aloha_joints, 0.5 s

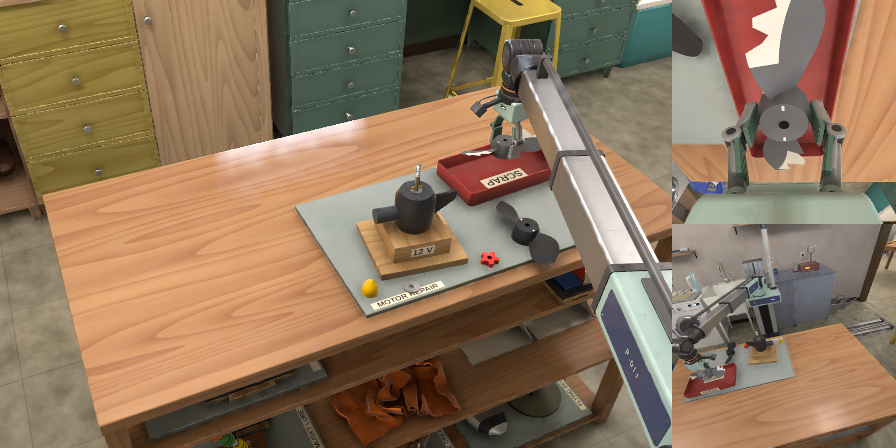R joints 21 93 251 252 0 -93 -113, 946 -346 97, 0 0 -100, 100 3 0, 57. Torso joints 584. Base. Camera -148 598 1044, 69 -32 -65, -42 -91 1
[0.369, 1.624, 0.251, 0.252, 0.001, -1.629, -1.974, 0.60, 0.584, 0.000, 0.000, 0.000]

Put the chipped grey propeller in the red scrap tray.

[0.370, 1.609, 0.251, 0.251, 0.002, -1.613, -1.985, 0.49, 0.584, 0.000, 0.000, 0.000]
